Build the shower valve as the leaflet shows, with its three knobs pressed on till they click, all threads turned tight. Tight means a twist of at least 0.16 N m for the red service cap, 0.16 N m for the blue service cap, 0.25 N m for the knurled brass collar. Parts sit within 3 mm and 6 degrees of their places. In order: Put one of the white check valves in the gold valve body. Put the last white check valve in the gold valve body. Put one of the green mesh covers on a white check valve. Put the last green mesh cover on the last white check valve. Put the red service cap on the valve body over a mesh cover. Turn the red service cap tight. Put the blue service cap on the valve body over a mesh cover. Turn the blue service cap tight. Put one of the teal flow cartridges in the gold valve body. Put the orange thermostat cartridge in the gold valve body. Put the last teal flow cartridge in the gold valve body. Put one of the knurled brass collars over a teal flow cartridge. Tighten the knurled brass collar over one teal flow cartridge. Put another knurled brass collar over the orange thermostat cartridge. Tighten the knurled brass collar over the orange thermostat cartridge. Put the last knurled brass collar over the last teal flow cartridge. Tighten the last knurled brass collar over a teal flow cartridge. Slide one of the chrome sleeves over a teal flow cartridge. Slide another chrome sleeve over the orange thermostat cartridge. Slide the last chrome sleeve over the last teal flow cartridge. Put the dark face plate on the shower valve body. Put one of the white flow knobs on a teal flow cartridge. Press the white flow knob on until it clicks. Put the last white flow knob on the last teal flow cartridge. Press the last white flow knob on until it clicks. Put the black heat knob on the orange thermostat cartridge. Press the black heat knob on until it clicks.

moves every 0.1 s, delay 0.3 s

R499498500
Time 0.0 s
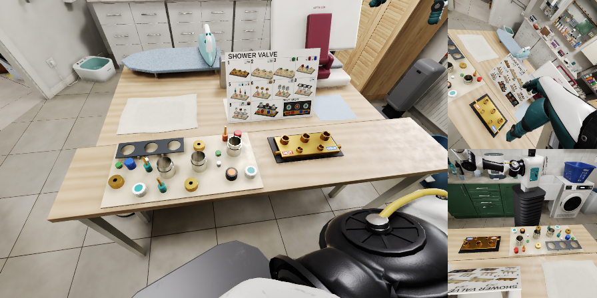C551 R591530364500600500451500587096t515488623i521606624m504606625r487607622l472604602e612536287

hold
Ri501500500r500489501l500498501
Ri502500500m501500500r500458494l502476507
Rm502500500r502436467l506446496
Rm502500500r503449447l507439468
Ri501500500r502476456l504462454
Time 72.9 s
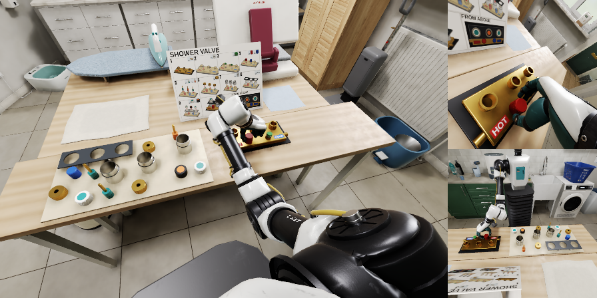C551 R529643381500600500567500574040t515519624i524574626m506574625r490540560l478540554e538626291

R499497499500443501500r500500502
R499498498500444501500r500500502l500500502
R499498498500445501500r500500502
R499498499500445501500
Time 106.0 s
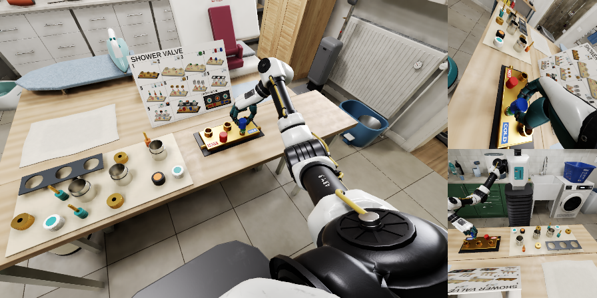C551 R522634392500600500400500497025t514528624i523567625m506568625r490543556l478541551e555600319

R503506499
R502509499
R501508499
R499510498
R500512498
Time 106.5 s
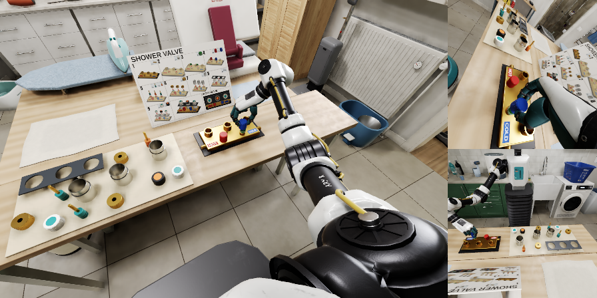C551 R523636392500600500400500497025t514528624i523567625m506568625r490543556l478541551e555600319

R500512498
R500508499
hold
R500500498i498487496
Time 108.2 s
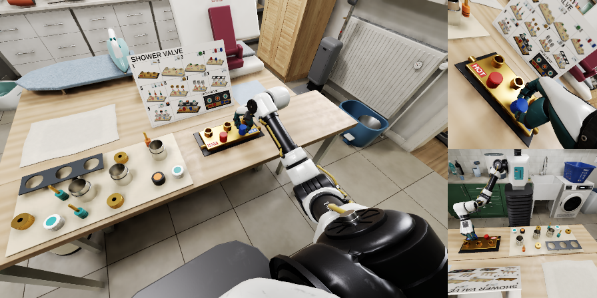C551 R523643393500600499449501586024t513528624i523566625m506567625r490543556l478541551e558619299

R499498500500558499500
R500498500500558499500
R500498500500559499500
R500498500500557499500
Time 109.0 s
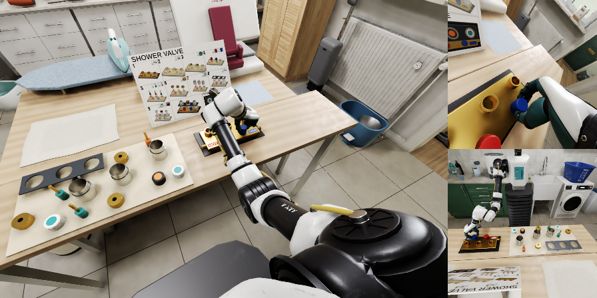C551 R523643393500600500585500553024t513528624i523566625m506567625r490543556l478541551e522614306

R501498499500539500500t506527490i498486496m500487495
R501497498499528500500t502512497i499494498m500494498
Rt500499500i500501500m500501500
R501498498500491501500t500497500i500503500m500503500
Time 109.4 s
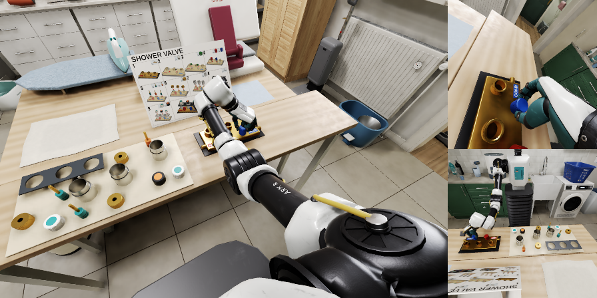C551 R523643393500600501599500489024t513528624i523566625m506567625r490543556l478541551e515598318

R500498497500473500500t500496500i500505500m500505500
R500498497500461500500t501493500i500507500m500507500r500500503l500499503
R499498498500454500500t501494500i500504500m500504500r500499504
R500499499500448500500t502496500m500501500r500498507l501498506
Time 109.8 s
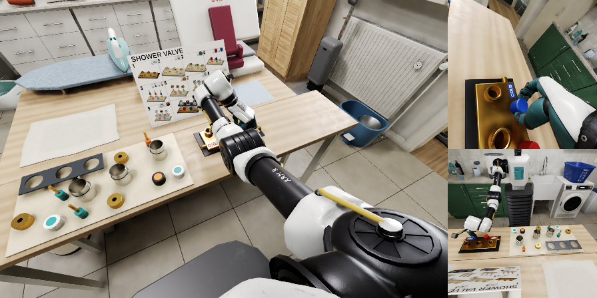C551 R524643393500600500598500480030t513524624i523568625m506570625r490543556l478541551e515599317

R500499498500443500500t501500500
R500498498500441500500r500500504l500500503
R500498499501441500500r500500502l500500502
R500498499501441500500r500500502
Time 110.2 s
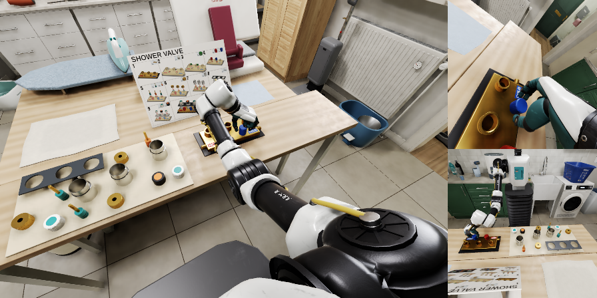C551 R524643393500600500591500542041t515518624i524573625m506574625r490541561l478540556e523615305

R499498499500442500500
R499498499500442500500r500500502l501500501
R499498499500442501500
R500498499500441501500
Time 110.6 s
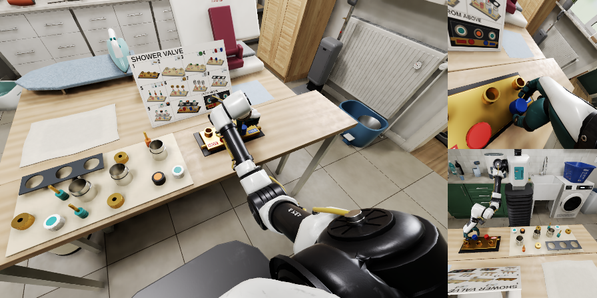C551 R524643393500600500535500594039t515519624i524573625m506574625r490541565l478539558e540623297

R500497499500442501500l500500501
R500498499499444501500
R500498499499444501500
R500497500499445501500t500502500i500499500m500498500
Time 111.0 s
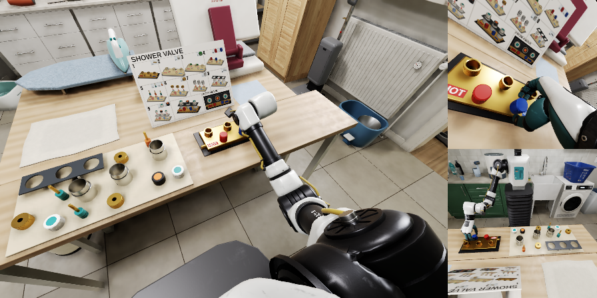C551 R523643393501600500459500591039t515519624i524573625m506574625r490541566l479539559e559618300

R500497500500445501500t500505500i500496500m500496500
R500497500500446501500m500496500
R499497498500457501500t500504500i500497500m500496500
R498496498500476501500t500504500i500497500m500496500
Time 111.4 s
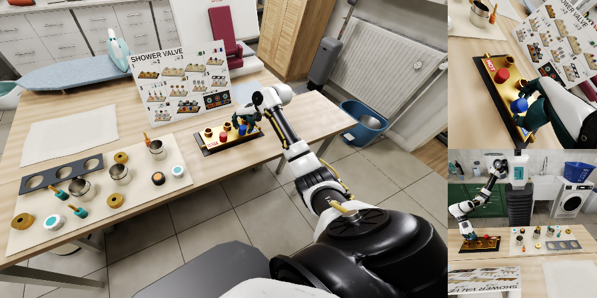C551 R523644393501600500408501540038t515520624i524573625m506573625r490541566l479539560e560608311

R500497498500502500500t500499500i500497500m500496500
R501498498500527499500i500496500m500497500
R501498498500544499500t500503499i500501500m500499500
R500498498500553500500t501517496i499495498m500493497r500500498l500500498
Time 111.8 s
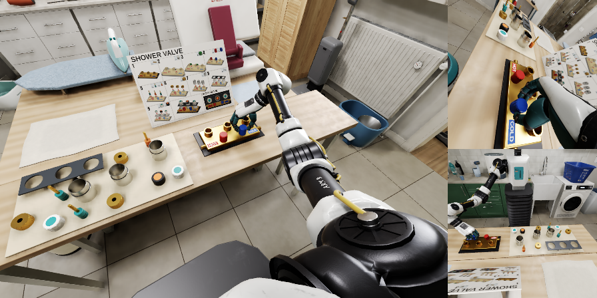C551 R523643393500600500400500493029t515524624i524569625m506568625r490541566l479539560e554601318

R500499499500555500500t503529491i498488497m499487495r500500497l501500497
R499499499501557500500t504533487i498484495m499483492
R499498499501556500500i498484495r500500497l501501497
R499498499501557500500i498483495m500483493r500500497
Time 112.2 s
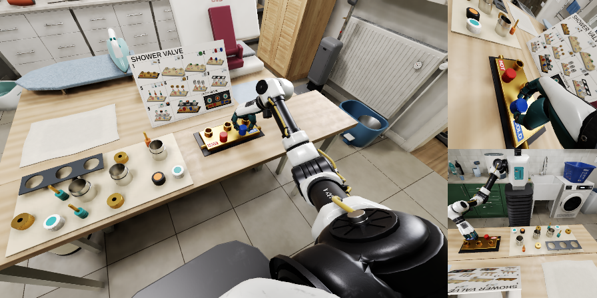C551 R523643393500600499412501548026t515527624i524568625m506568625r490541565l478539559e563611306

R499498500500558500500l500500498
R499498500500559500500t503532487r500500497l500500498
R500498500500559499500t503531488i497484495l500500498
R500498499500559499500t503529489i497486495m499485494r500500497l500501498
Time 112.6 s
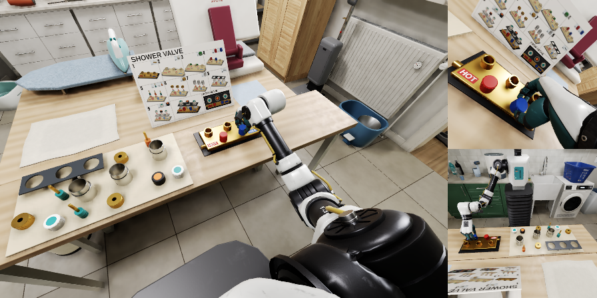C551 R523643393500600500468500595024t515528624i524567625m506567625r490541562l479540555e553621298

R500498499500560499500t502525491i498488496m499487495r500501497l500501498
R500498499500559499500t502520493i498490497m499490496l500501498
R500498499500559499500t501514496i499494498m500493497
R500498499500558499500m500493498r499501499l500501499
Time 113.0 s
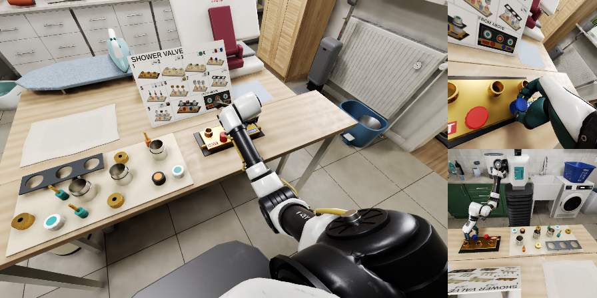C551 R523643393499600500543501590024t515528624i524567625m506566625r490541559l479541553e533621299

R500498499500557499500t502519495i499492498m500491497
R500498499500553499500t502523493i498490497m500489496r499501499
R500498499500546500500t503526492i498489497m500488495r500501499
R501498498500539500500t502519495i499492498m500491497
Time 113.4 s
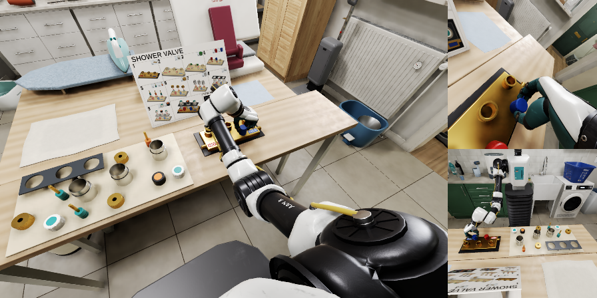C551 R524643393500600500594500534025t515526624i524567625m506567625r490542557l478542551e519610310

R501498498500524500500t501505499i500497499m500497499r500500501
R500498498500507500500t500498500i500501500m500501500r500499500
R500498498500486500500t501496500i500504500m500503500
R500498498500470500500t501495500i500506500m500506500r500500501
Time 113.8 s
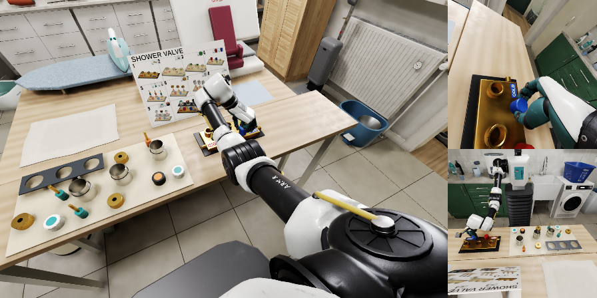C551 R524643393500600500597500476025t514527624i524566625m506567625r490543556l478542551e514594320

R500499498500459500500t501495500i500506500m500507500r500499502l500499501
R499499498500451500500i500503501m500504500r500499506l501498505
R499499498501446500500t500499500r500499505l500498504
R500498498501442500500i499500500l501498506
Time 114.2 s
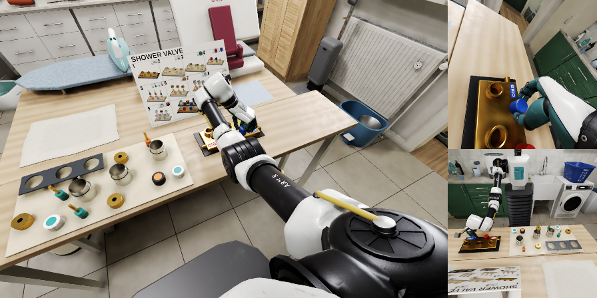C551 R524643393500600500600500497035t515522624i524571625m506571625r490542557l478542551e517604314

R500498499500442500500r500500502
R500498499500442500500r500500502l501500504
R500498499500442500500r500500502l500500502
R500498499501442500500r500500502
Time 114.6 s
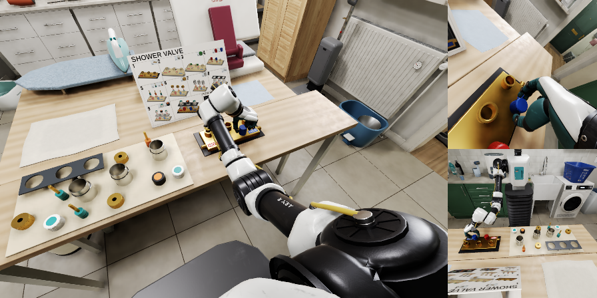C551 R524644393500600500577500563039t515520624i524573625m506574625r490541562l478539557e528619301

R500497499501441500500r500500502
R499498499500442500500
R499498499499442500500
R499498499499443501500
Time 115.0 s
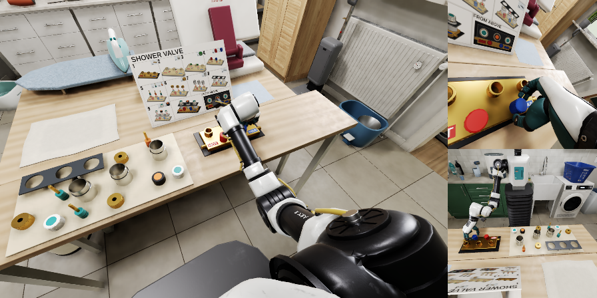C551 R523644393501600500511500599039t515520624i523573625m506574625r490541565l478539559e547623297

R500498499499444501500
R501498499500444501500
R501497499500445501500t500504500i500496500m500495500
R500497499499445501500
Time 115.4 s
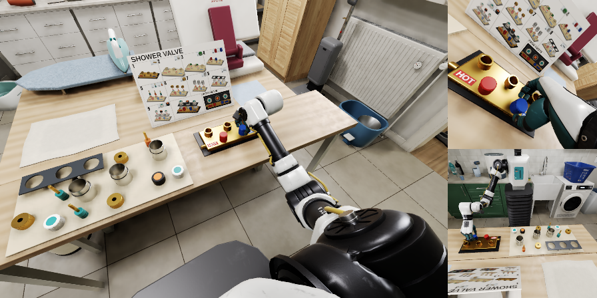C551 R523644393501600500439501579039t515520624i523573625m506574625r490541566l478539560e562615302

R500497500499447501500t500504500m500495500
R499497499499462501500t500504500i500496500m500495500
R499497498500482501500
Rt500499500i500496500m500497500
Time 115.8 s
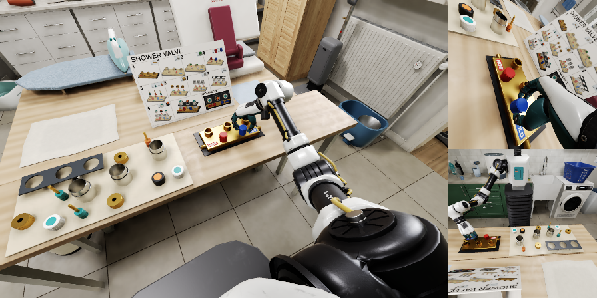C551 R523644393501600500402501519032t515523624i523570625m506570625r490541566l478539560e556604315

Rt500504499i500499500m500498499
R500498498500500499500t501518495i499493498m500491496r500500498l501500498
Rt503530490i499487496m499485493r500500497
Rt503533487i498484495m499482492l501500497
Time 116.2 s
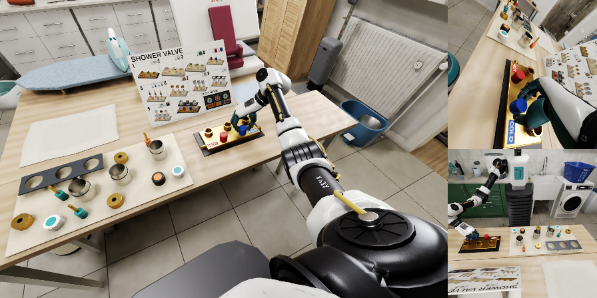C551 R523643393499600500400499494029t515523624i523568625m506567626r490541566l478539560e553601319

R500498498500507500500t502528491i498487496m499485494r500500497
R500498498500525500500t501523493i498489497m500487495r500500497l501500497
R500498498500543500500
R500498498501552500500r500500497l500500498
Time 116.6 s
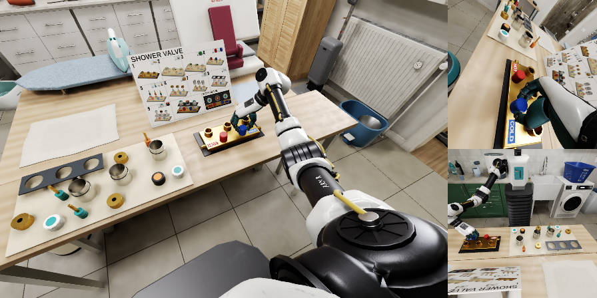C551 R523644393500600500400500494025t516527624i524567625m506566625r490541563l479539557e553601318

R500498499501555500500t503527491i499487496m500485494l500500498
R500498499501556500500t504529489i498486496m500483493r500501497l500500498
R499498499500556500500t504530489l500501498
R499498499501556500500t504529489
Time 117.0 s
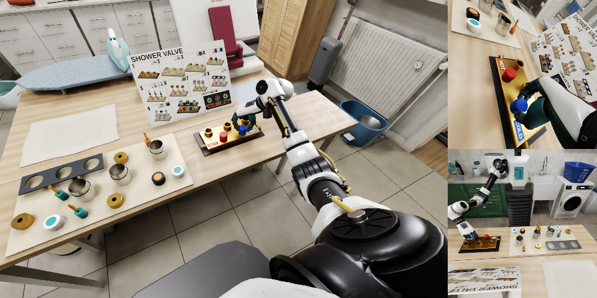C551 R523644393500600500412501547025t514527624i523567625m506567625r490540560l479539554e563611306

R499498499500558500500t504528490i498487496m499484494r499501498
R500498499500558499500t504527491i498488496l500501499
R500498499500559499500t504525491m499485494r500501499
R500498499500558499500t504524492i498489497m499486495r500502499l500501499
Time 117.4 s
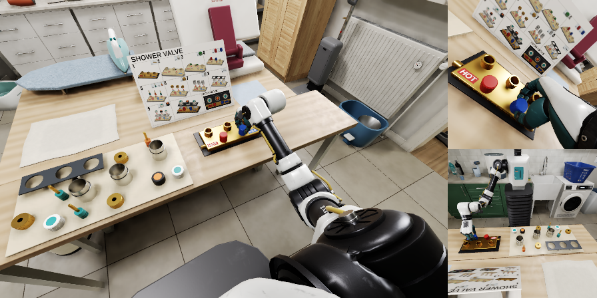C551 R523644393500600500467500594025t514527624i524566625m507567625r490541557l479540552e554621298

R500498499500559499500t504523493i498490497m499487495
R500498499500559499500t503522493l500501500
R500498499500558499500m499488495
R500498499500558499500i499491497
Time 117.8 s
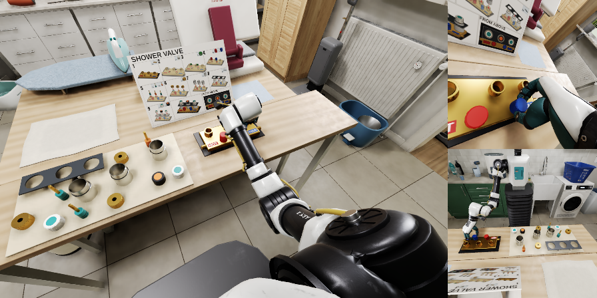C551 R524644393499600500543501590025t515526624i524566625m507566625r490543556l478541551e533622299

R500498499500557499500
R500497499500552499500t503527490i498488496m500486494
R500497499500546500500t504530489i498486496m500485494
R500497499501540500500t503524492i498489497m500488495
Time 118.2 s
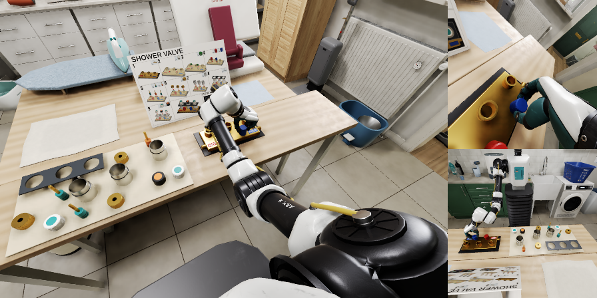C551 R524644393500600500594500535025t515526624i524566625m506566625r490544556l478542551e519610310

R500497498501526500500t501508498i500496499m500496498
R500497498500509500500t501499500i500501500m500501500
R500498498500488500500t501497500i500503500m500503500
R500498498500471500500t501495500i500505500m500505500
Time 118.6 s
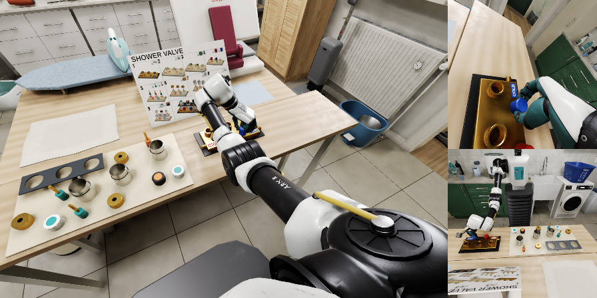C551 R523644393500600500597500476025t514527624i524566625m506566625r490544556l478542551e514594320

R500499498500460500500t501494500i500507500m500507500r500498504l501498502
R500498498500452500500i500504500m500505500r500499503l500499503
R500499499500447500500t500498500m500502500r500498506l501498506
R500499499500444500500r500499503l500499504
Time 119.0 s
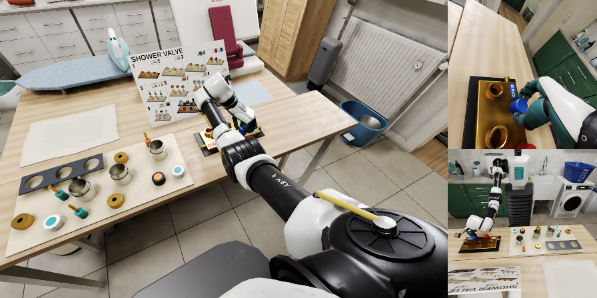C551 R524644393500600500600500495034t515522624i524570625m506571625r490543556l478542551e517604314

R500499499500443500500t500501500
R500498498500442500500m501500500r500498503l500500502
R500498498500442500500r500499504
R499497499500442500500r500499503
